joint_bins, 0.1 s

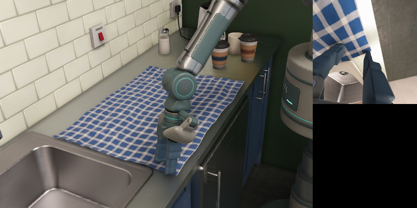R joints -30 60 80 14 27 -5, 628 369 929, 14 21 -97, -40 91 14, 53. Torso joints 334. Camera 649 1140 1564, 1 -88 -48, -100 2 -5

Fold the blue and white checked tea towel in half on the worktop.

130 128 128 129 128 125 117 128
